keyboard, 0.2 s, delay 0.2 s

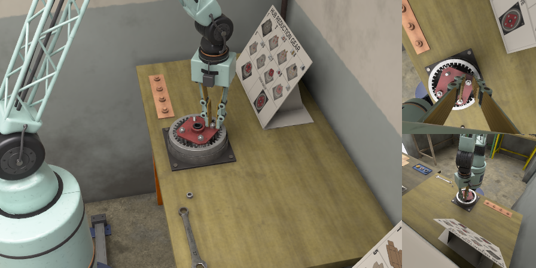R 28 1042 1288, 0 100 0, 95 0 -31, 22. Camera 1938, -1 65 76, 100 1 0

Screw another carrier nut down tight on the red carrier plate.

> s1 q6
